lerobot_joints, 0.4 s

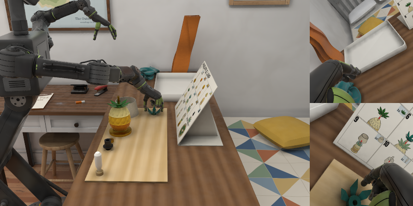R joints 80 -1 -100 61 -132 68 -94, 603 75 37, 0 0 -100, 98 -18 0, 46, tips 15 5 125, 15 88 126, 6 44 74, -10 41 66, -21 39 59. L joints 44 111 -18 116 103 -73 18, 355 468 344, 0 0 -100, -100 0 0, 96, tips 15 12 123, 21 -106 124, 4 -106 125, -13 -107 122, -28 -104 102. Torso joints 465. Base. Camera 458 -1341 650, 10 92 -38, 99 -11 -1
{"right_j1.pos": 79.7, "right_j2.pos": -0.8, "right_j3.pos": -100.3, "right_j4.pos": 61.2, "right_j5.pos": -132.0, "right_j6.pos": 68.2, "right_j7.pos": -93.5, "right_grip.pos": 48, "right_thumb_x.pos": 14.9, "right_thumb_y.pos": 5.5, "right_thumb_z.pos": 125.1, "right_index_x.pos": 15.0, "right_index_y.pos": 88.5, "right_index_z.pos": 126.4, "right_middle_x.pos": 6.3, "right_middle_y.pos": 43.8, "right_middle_z.pos": 73.7, "right_ring_x.pos": -10.0, "right_ring_y.pos": 40.6, "right_ring_z.pos": 65.6, "right_little_x.pos": -21.0, "right_little_y.pos": 39.4, "right_little_z.pos": 59.0, "left_j1.pos": 44.4, "left_j2.pos": 110.5, "left_j3.pos": -18.3, "left_j4.pos": 115.6, "left_j5.pos": 103.4, "left_j6.pos": -72.6, "left_j7.pos": 18.3, "left_grip.pos": 100, "left_thumb_x.pos": 15.0, "left_thumb_y.pos": 12.0, "left_thumb_z.pos": 123.1, "left_index_x.pos": 21.1, "left_index_y.pos": -105.7, "left_index_z.pos": 124.2, "left_middle_x.pos": 4.0, "left_middle_y.pos": -106.2, "left_middle_z.pos": 125.3, "left_ring_x.pos": -12.6, "left_ring_y.pos": -106.9, "left_ring_z.pos": 121.5, "left_little_x.pos": -28.2, "left_little_y.pos": -104.4, "left_little_z.pos": 102.2, "t1.pos": 464.9, "forward.pos": 0.0, "left.pos": 0.0, "turn_left.pos": 0.0}

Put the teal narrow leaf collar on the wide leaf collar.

{"right_j1.pos": 76.2, "right_j2.pos": -1.0, "right_j3.pos": -97.1, "right_j4.pos": 59.9, "right_j5.pos": -136.2, "right_j6.pos": 68.5, "right_j7.pos": -94.8, "right_grip.pos": 53, "right_thumb_x.pos": 15.1, "right_thumb_y.pos": 1.4, "right_thumb_z.pos": 124.8, "right_index_x.pos": 15.0, "right_index_y.pos": 91.3, "right_index_z.pos": 126.0, "right_middle_x.pos": 6.3, "right_middle_y.pos": 43.8, "right_middle_z.pos": 75.0, "right_ring_x.pos": -9.9, "right_ring_y.pos": 40.5, "right_ring_z.pos": 65.2, "right_little_x.pos": -21.0, "right_little_y.pos": 39.3, "right_little_z.pos": 60.0, "left_j1.pos": 44.4, "left_j2.pos": 110.5, "left_j3.pos": -18.4, "left_j4.pos": 115.7, "left_j5.pos": 103.4, "left_j6.pos": -72.6, "left_j7.pos": 18.3, "left_grip.pos": 100, "left_thumb_x.pos": 15.0, "left_thumb_y.pos": 11.9, "left_thumb_z.pos": 123.1, "left_index_x.pos": 21.1, "left_index_y.pos": -105.6, "left_index_z.pos": 124.2, "left_middle_x.pos": 4.0, "left_middle_y.pos": -106.2, "left_middle_z.pos": 125.3, "left_ring_x.pos": -12.6, "left_ring_y.pos": -106.9, "left_ring_z.pos": 121.5, "left_little_x.pos": -28.2, "left_little_y.pos": -104.3, "left_little_z.pos": 102.2, "t1.pos": 464.7, "forward.pos": 0.1, "left.pos": 0.0, "turn_left.pos": 0.0}
